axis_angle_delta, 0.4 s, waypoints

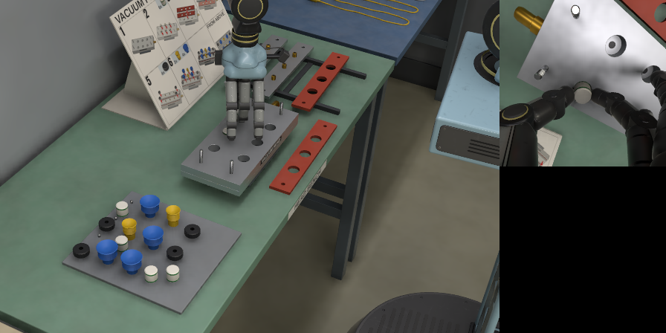R 624 1 82, -2 3 -100, -44 90 4, 19, tips 0 -23 175, 30 96 176, 0 20 178, -30 94 176. Base. Camera 105 1472 1144, 25 -75 -62, -93 -35 5

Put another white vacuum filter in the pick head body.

position: 0.0 0.0 0.1; gripper: 2.2; thumb: 0.0 -0.1 0.0; index: 0.0 0.0 0.0; middle: 0.0 0.1 0.0; ring: 0.0 0.0 0.0
base: 0.0 0.0 0.0
